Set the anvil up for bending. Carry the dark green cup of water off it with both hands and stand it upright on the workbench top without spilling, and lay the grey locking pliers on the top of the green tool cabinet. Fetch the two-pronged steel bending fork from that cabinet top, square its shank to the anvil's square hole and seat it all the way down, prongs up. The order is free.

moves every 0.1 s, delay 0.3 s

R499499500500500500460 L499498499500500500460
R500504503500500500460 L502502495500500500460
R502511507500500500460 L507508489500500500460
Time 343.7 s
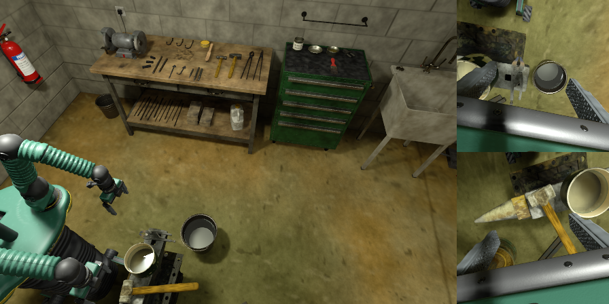C552 R373786297500600500524500597110e299690299 L364795394500600500524500597110e301680392

R505521513500500500460 L514516480500500500460
R508529519500500500463 L521521473500500500465
R509535522 L524525468
R510537524 L525527466500500499500
R510538524 L525527466
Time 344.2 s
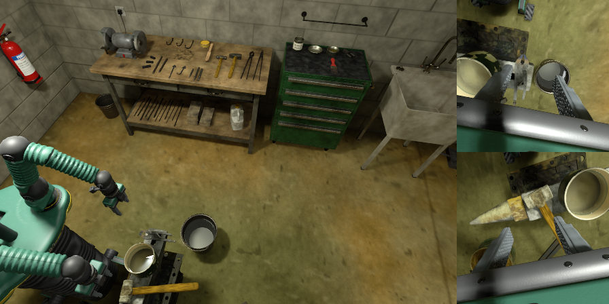C552 R374792301500600500524500597059e302692300 L368800388499600500524500597057e307681391

R509538525 L525526466
R509539523 L524528466
R508540522 L524530467
R507539518 L521533471
R506538515 L517535476
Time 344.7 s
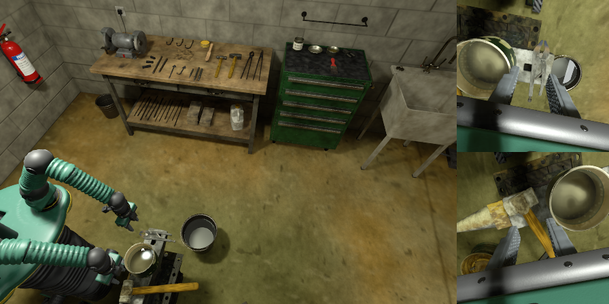C552 R380813314499600499524501597044e313702306 L382815371499600500524500597044e325692384

R504532511 L512532483
R502524507 L508524489
R500513503 L504514494
R498504501
hold
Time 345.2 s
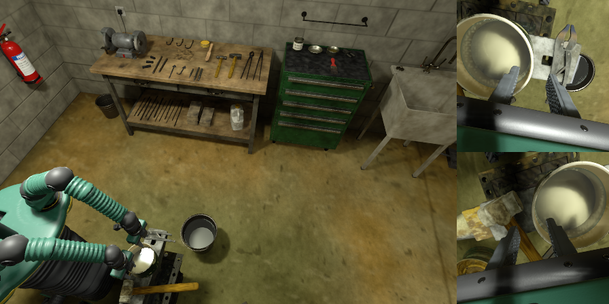C552 R384833322499600499524501597044e322716312 L392833358499600500524500597044e339707375

hold
hold
hold
hold
R499498499
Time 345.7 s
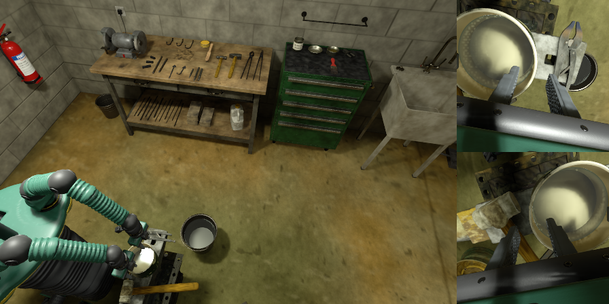C552 R384835322500600500524500597044e323718313 L392835357500600500524500597044e341710374

R498497498 L498497499
hold
hold
hold
R498505501501500499487 L498505501500500500486
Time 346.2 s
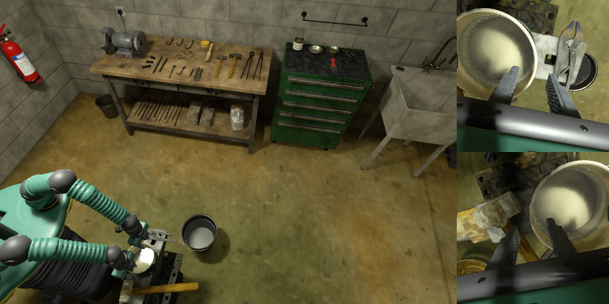C552 R384835322500600500524500597044e323718313 L392835357500600500524500597044e341710374

R498512502 L498512501
R498516501 L498516501
R499516500500500500500 L499515500
R499515500 L499514500
R499512500 L498512500
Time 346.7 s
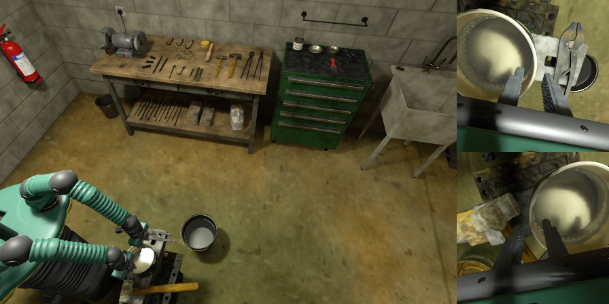C552 R383839323500600500524499597031e323719312 L392839357500600500524500597030e342711374

R498507499 L498507500
hold
hold
R499498500500500500469 L499498499500500500470
L499498499
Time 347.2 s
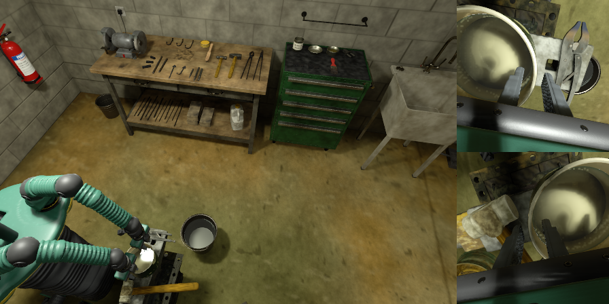C552 R383845323500600500524500597031e325724313 L392845358500600500524500597030e345716373

hold
hold
hold
hold
hold
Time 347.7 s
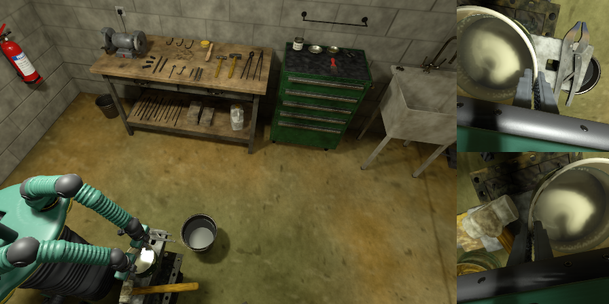C552 R383845323500600500524500597007e325724313 L392845357500600500525500597007e345716373

hold
R499489500 L499489500
R498479500 L498479500
R498465500 L499465501
R496453501e489474491 L497453502
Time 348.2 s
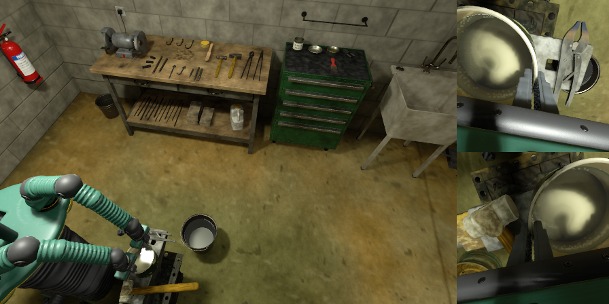C552 R383845323500600499524501597007e325724314 L392845357500600501525499597007e344716372

R495447502e487472489 L496447503
R495448502 L495448503
R495449503 L495449504
R494449503 L495449505
R493447505 L494447507
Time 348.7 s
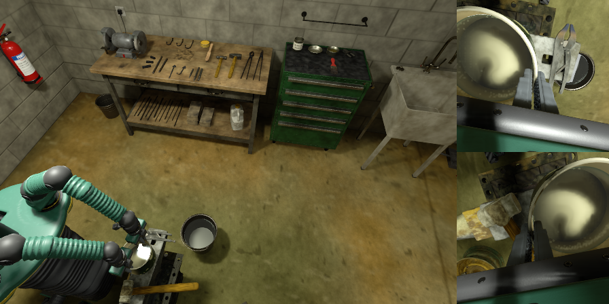C552 R382827324499600499524501597007e320714312 L391827359499600500525500597006e338705375

R492447506 L493447508
R492447506 L493447509
R492448505e485484492 L493448509
R492452505e487486490 L493452508
R493457503 L494457507
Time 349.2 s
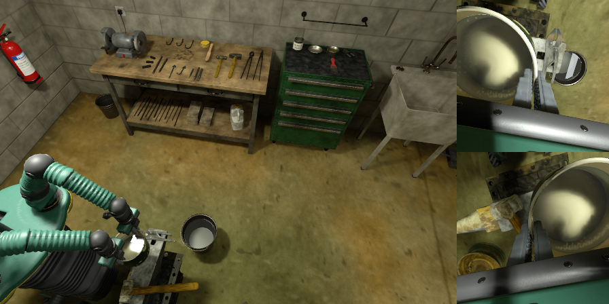C552 R380802327499600499524501597007e311701311 L388802362499600500525500597006e325693380

R494466502 L495466506
R495474501 L496474505
R497484500 L498484504
hold
hold
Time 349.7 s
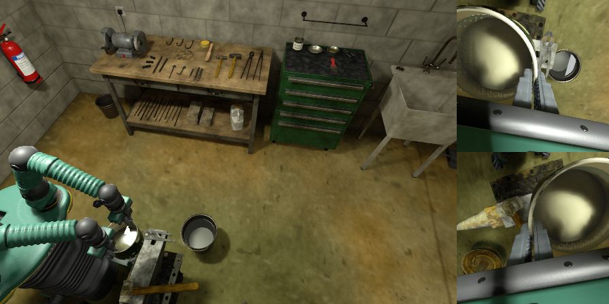C552 R377783330499600499524501597007e304695309 L385783365499600500525500597006e315686383

R498495497 L499495501
hold
B500502501
B498507503
B496515505
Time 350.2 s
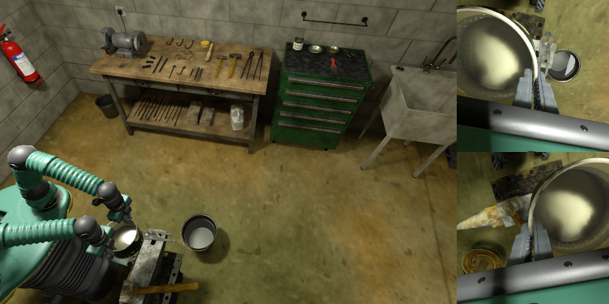C552 R377781330499600499524501597007e303694309 L386781365499600500525500597006e314685384

B495523508
B493531512
B491538515
B489544517
B488550520
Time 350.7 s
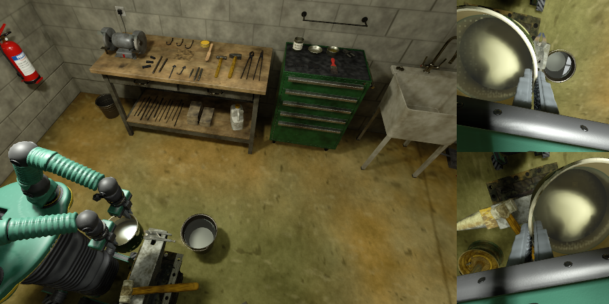C552 R377781338500600500522500598007e304694315 L385781373500600501523499597006e313685391

B487555522
B486559523
B484562524
B483565526
B483568527
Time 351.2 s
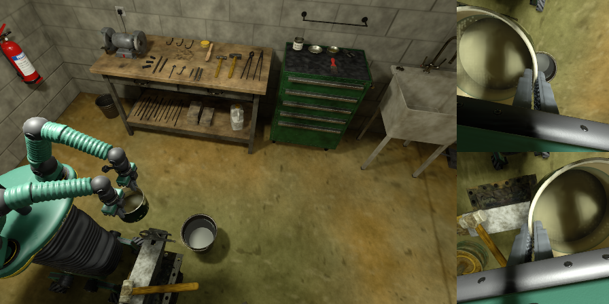C552 R377781376500600499515501599007e306694345 L382781412499600500515500599006e310685421

B483569527
B483569527
B483568527
B483566526
B484563525
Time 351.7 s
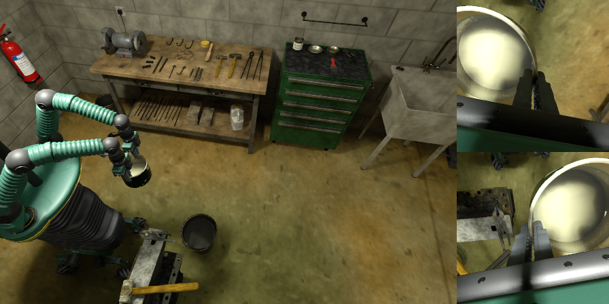C552 R373781426500600499505501600007e305694387 L374781462499600500506500600006e301685463

B485560524
B486556522
B488551520
B489545518
B491538515
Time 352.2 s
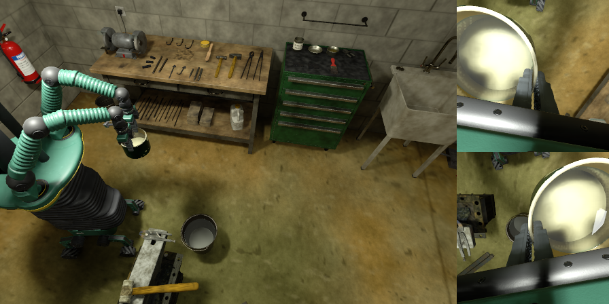C552 R363781474500600499495501600007e300694428 L362781510499600500496500600006e289685503

B492531512
B494524510
B496517507
B498509504
B501504503
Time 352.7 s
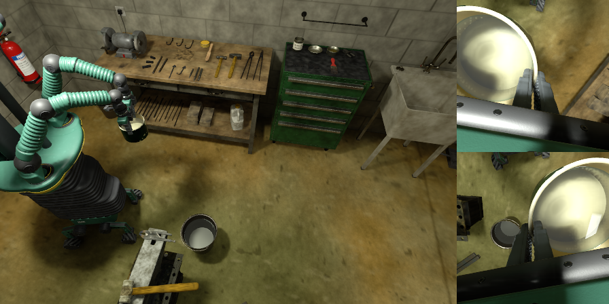C552 R356781502500600499489501599007e294694454 L352781538500600500490500600006e279685529

B504506509
B508514518
B512522528
B515530538
B518537547
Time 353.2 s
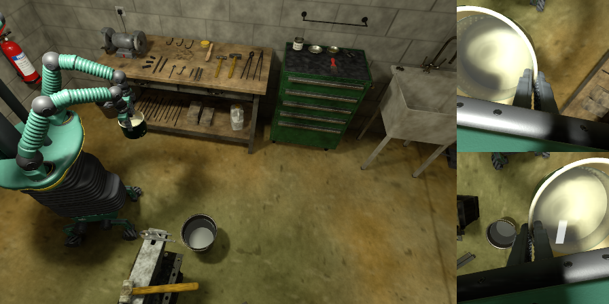C552 R355781508500600500486500599007e294694461 L350781544499600501487499599006e277685536

B521543554
B524547561
B525551567
B527555572
B528558576
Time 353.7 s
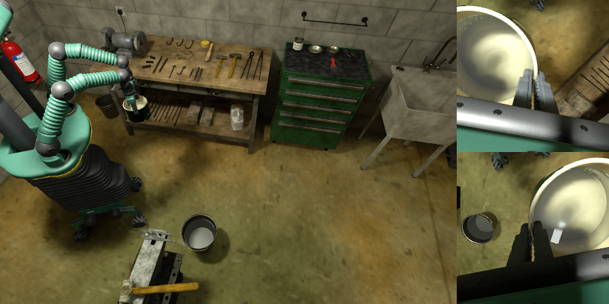C552 R354781550500600499470501595007e302694490 L344781584499600500471500596006e273685560

B529561579
B529563581
B529563581
B529561579
B528559577
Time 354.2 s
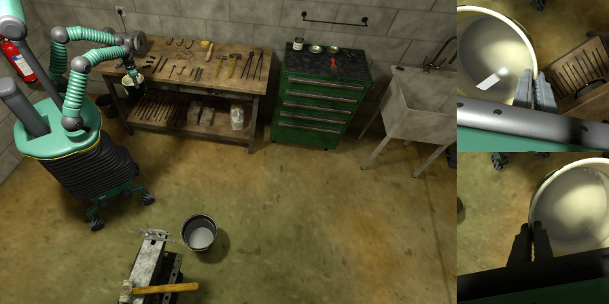C552 R339781615500600499444501583007e305694541 L319781645499600500445500584006e258685601

B527556573
B525552568
B523548562
B521542555
B519536548
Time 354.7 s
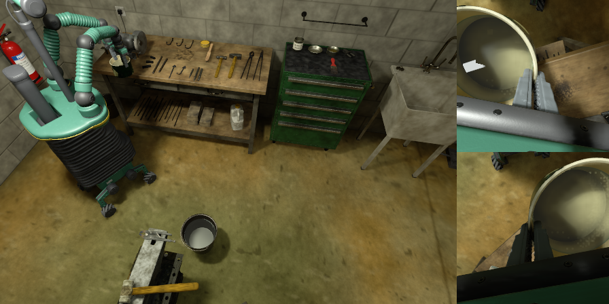C552 R303781675500600499423501564007e293694594 L276782698500600499423500564006e230685638

B515529539
B512523530
B508515520
B504507510
hold
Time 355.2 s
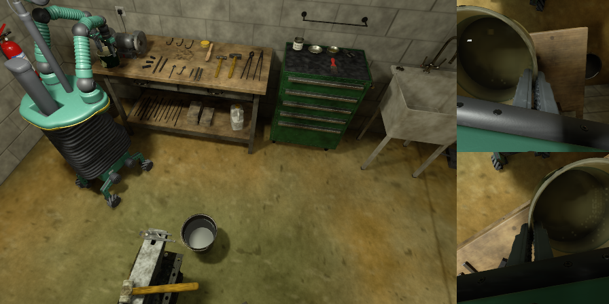C552 R273781707501600499412501548007e276694627 L241782724500600499413500549006e206685658

hold
hold
hold
hold
hold
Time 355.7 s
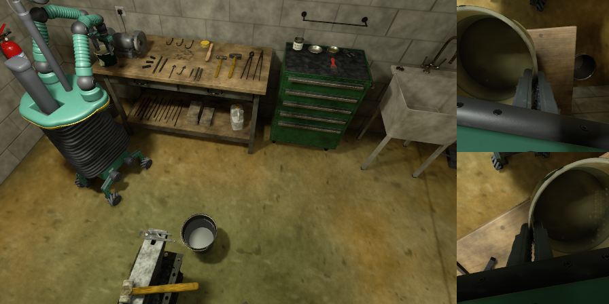C552 R269781709500600499411501546007e272694633 L237781726500600500412500547006e202685661

hold
hold
hold
R502495498500500500500 L502495498500500500500
R507498503 L507498503
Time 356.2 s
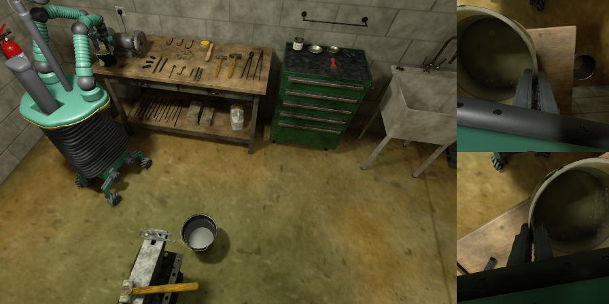C552 R268781710501600499411501546007e272694633 L236781727500600500412500547006e201685661

R513502509 L513502509
R519506514 L519506514
R523508516 L523508516
R522510516 L523509516
R519511513 L520511513
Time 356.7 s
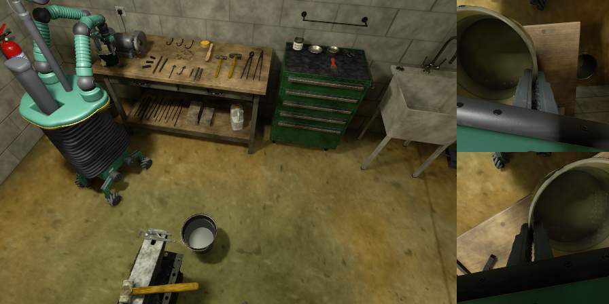C552 R272783713501600498411502546007e273696636 L240783729499600499412500547006e203687664

R512514507 L512513507
R505515501 L505514501
R500512497 L501511498
R499508496 L499507496
R499505497 L500504497
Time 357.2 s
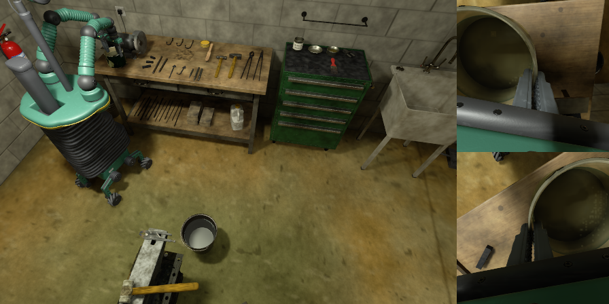C552 R281792721501600499411501546007e277704644 L249792737499600499412499547006e210695673

R500503497 L500502497
L501499498
hold
hold
R500502498500500500523 L500501498500500499524
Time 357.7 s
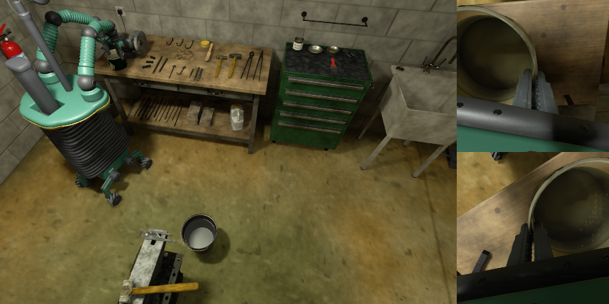C552 R281797720501600499411501546007e277706645 L249797737499600500412499547006e212697675

R500501498 L500500498
R500499498
hold
hold
R500496499 L500495498
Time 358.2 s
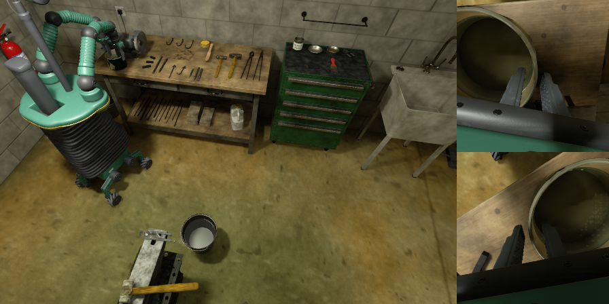C552 R281798720501600499411501546030e277706645 L249797737499600500412500547031e212697675

R500487499 L500486498
R501478497500500500540 L499476497500499500540
R503470489500500500540 L493468490500495500540
R506468478500500500540 L485466481500491500540
R510474465501501500540 L477473472500486500532
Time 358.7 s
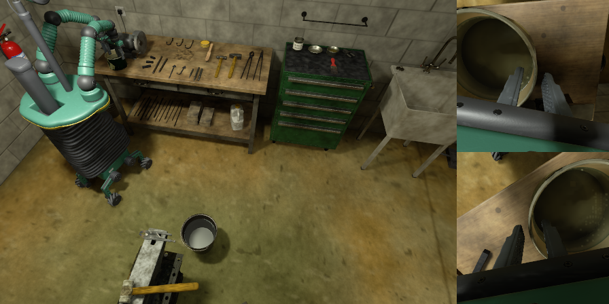C552 R281795720501600499411501546030e277706645 L249794737500600500412500547030e211696675

R513483456501501501530 L472483466500483500500
R515489452 L471488465500482500500
R515491452 L474490468499483500500
R514492454 L479492475499486500500
R512492458 L485494482499490500500
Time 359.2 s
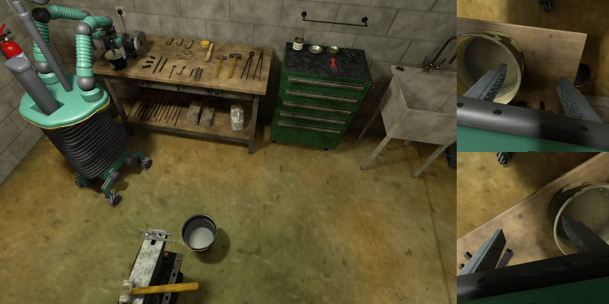C552 R286783705500600501411500547092e278693632 L239782725501600500404500526080e204686662

R510493467 L492496490
R508495477
R504497488
R501499496
hold
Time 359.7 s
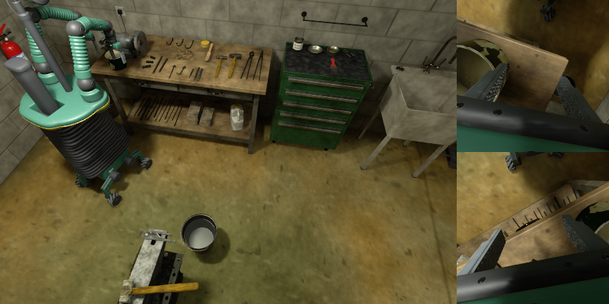C552 R292779685500600501411499546092e279682613 L231779715501600500400501508080e197680651

hold
hold
hold
hold
R499498499
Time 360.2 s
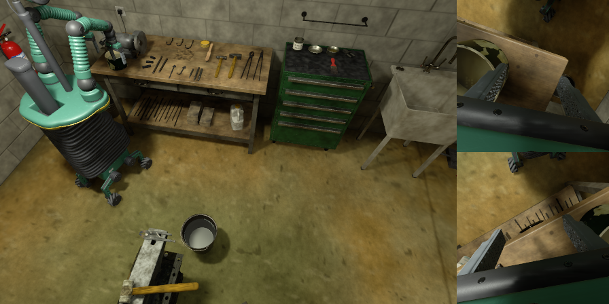C552 R292779683500600500411500547092e279682611 L231779715501600499400501509080e197680651

hold
hold
hold
B500499499
B500496494
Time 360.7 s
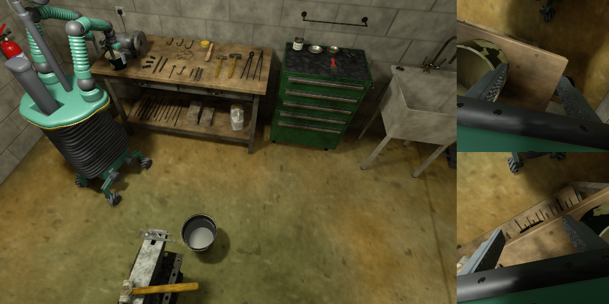C552 R292779683500600500411500546092e279682611 L231779715501600499400501509080e197680651

R500499499 B500490487
B499484481
B499479475
B499474468
B499469461
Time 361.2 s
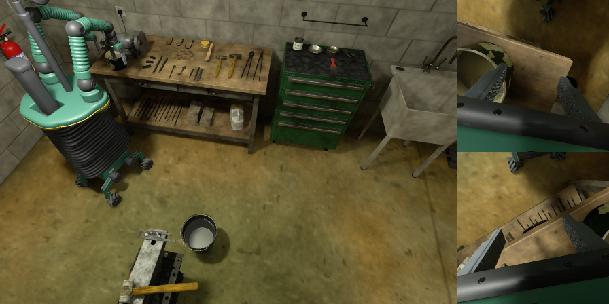C552 R296779680500600500413500549092e281682609 L235779714501600499401501511080e200680651

B498465456
B498460450
B497456445
B497452440
B496449435
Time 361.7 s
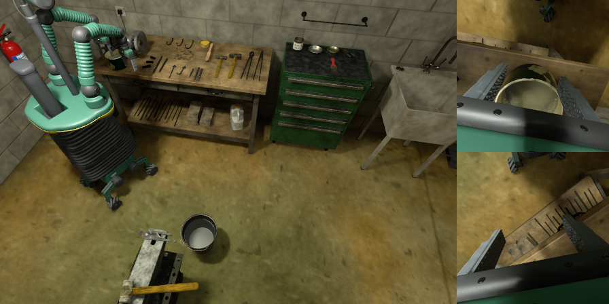C552 R322779660500600500420500561092e295682594 L267779702501600499403501525080e220680645

B496445431
B495442428
B495440424
B495438421
B495436419
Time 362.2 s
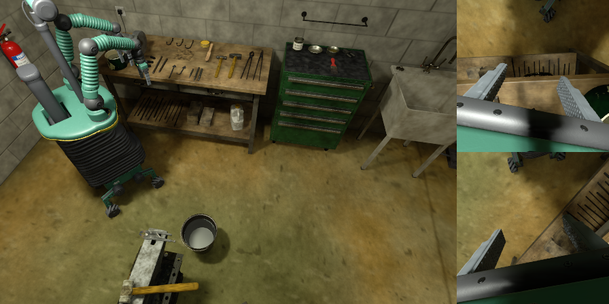C552 R358779618500600500437500578092e315682561 L314779672500600499412501548080e254680629

B494434418
B494433417
B494433416
B494433415
B494433416
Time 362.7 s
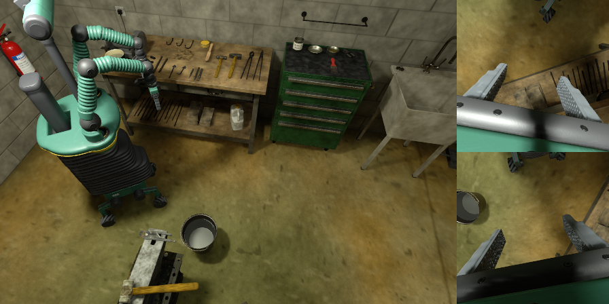C552 R387779555500600500464500593092e328682515 L362779620500600499430501572080e291680597

B494434417
B494435418
B494437420
B495439423
B495441426
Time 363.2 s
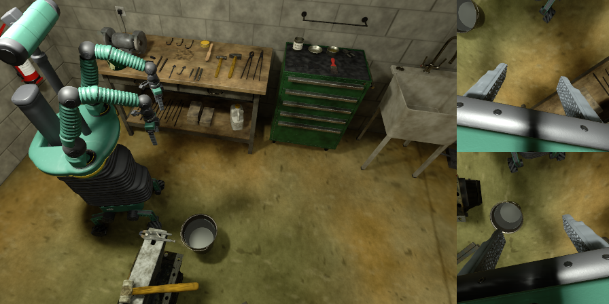C552 R395779483500600500495500600092e327682463 L392779552500600499457501590080e317680553

B496444429
B496447433
B497450438
B497454443
B497458447
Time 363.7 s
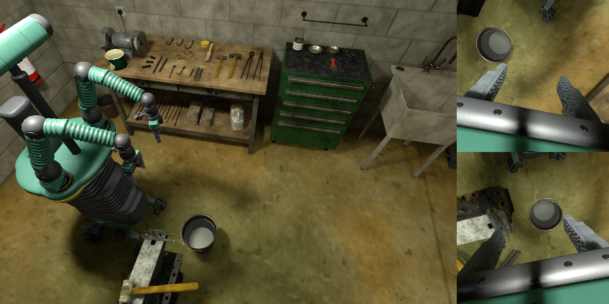C552 R383779419500600501523499597092e312682419 L399779487500600499484500599080e328680508

B498463452
B498467459
B499472465
B499477471
B499482477
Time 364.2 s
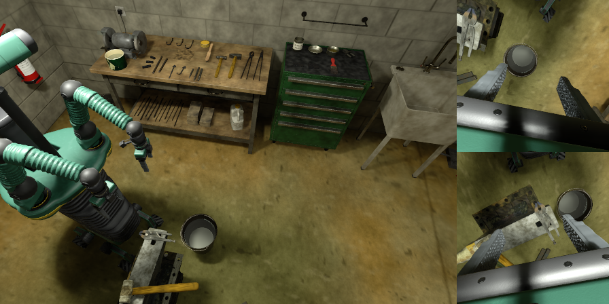C552 R364779377500600501542499591092e293682390 L393779440500600500504500600080e328680474

B499487484
B500492491
hold
hold
hold
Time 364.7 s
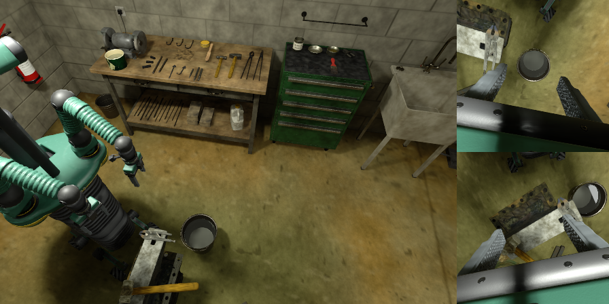C552 R352779360500600501550499586092e282682378 L387779420500600500513500599080e325680458

hold
hold
hold
L500509494
L501521487
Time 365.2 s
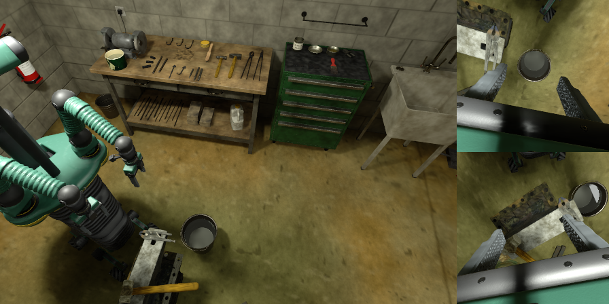C552 R353779361500600500550500586092e282682377 L388779421499600499513501599080e325680457

L503533479
L504540474
L504545472
L503546471500500499500
L503547471
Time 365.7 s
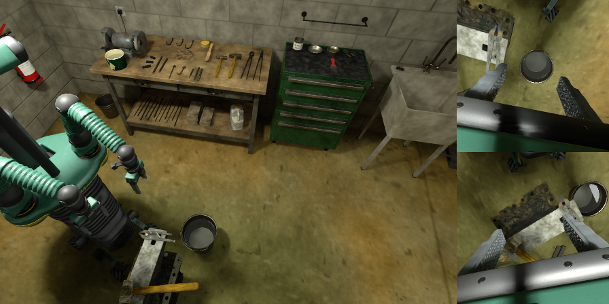C552 R352779360500600500550500586092e281682377 L389790414499600499513501599080e330683452

L504547471
L504547471
L504546471
L504546470
L504547471
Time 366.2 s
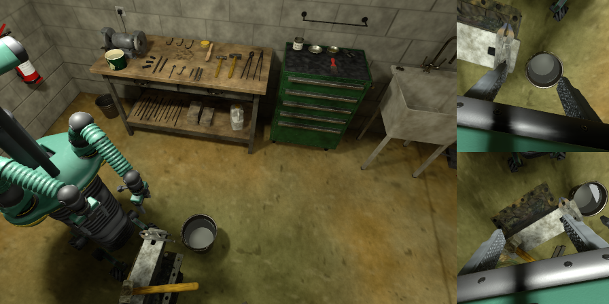C552 R352779360500600500550500586092e281682377 L391815399499600500513500599080e343695438

L504547472
L504548473
L503548478500499499500
L502547483
L502538489
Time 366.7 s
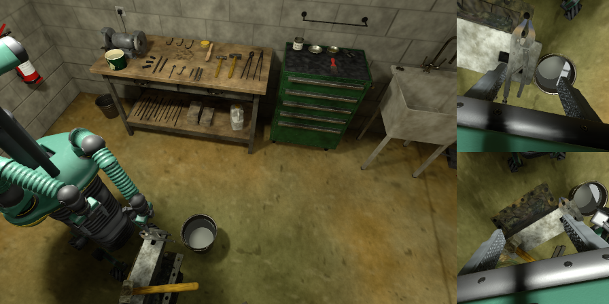C552 R352779360500600500550500586092e281682377 L393840384499600500513500599080e353714423

L501527494
L500513498
hold
hold
hold
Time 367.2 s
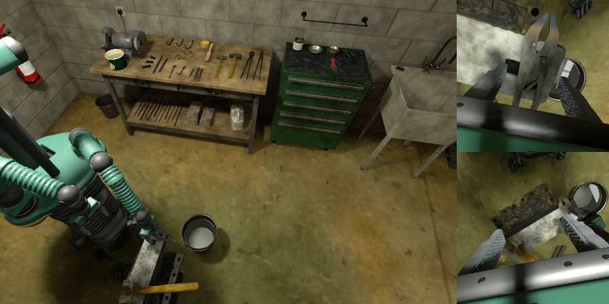C552 R352779360500600500550500586092e281682377 L394861377499600501512499599080e356734415

hold
L500499501
hold
hold
L500498501
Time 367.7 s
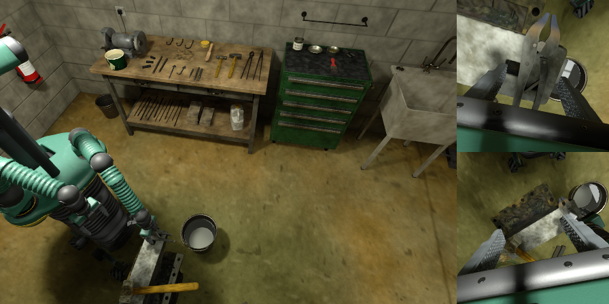C552 R352779360500600500550500586092e281682377 L395861377500600501512499599080e357735415

hold
hold
L499504501499501500486
L498509501
L498511501500501500500
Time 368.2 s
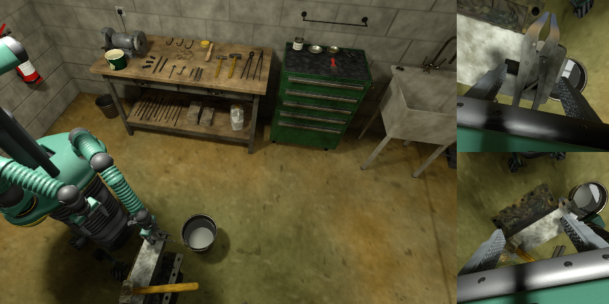C552 R352779360500600500550500586092e281682377 L395861377500600500512500599080e357735415

L498509500
L499505500
hold
hold
L499498501499500500460
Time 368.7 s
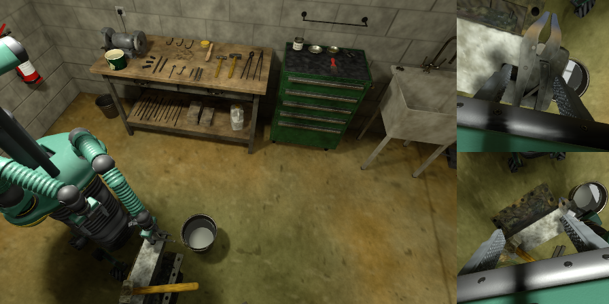C552 R352779360500600500550500586092e281682377 L394866377500600500514500599066e357738414

L499498501499500500460
L500498500500500499460
L500498500500500499490
L500496501500500500490
L499486502500500500490
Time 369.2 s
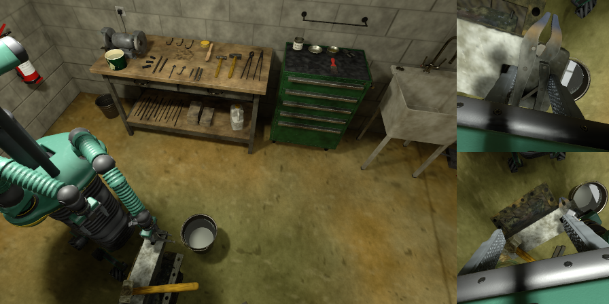C552 R352779360500600500550500586092e281682377 L394866377500600499514501599049e358739415

L500473503
L500458505
L500447508500501500500
L500444514500504500500
L502447523500508500500
